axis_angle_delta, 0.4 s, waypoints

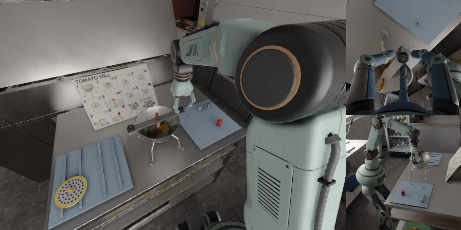R 482 16 217, -1 0 -100, -96 -27 1, 41, tips 0 -29 146, 25 14 146, -24 14 147. Base. Camera 52 186 632, 67 -20 -71, -29 -96 0

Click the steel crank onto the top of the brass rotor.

position: 2.0 -2.6 2.9; rotation: 0.03 -0.01 1.00 11.7; gripper: 4.1; thumb: 0.0 0.0 0.0; index: -0.1 0.0 0.0; middle: 0.0 0.0 0.0
base: 0.0 0.0 0.0
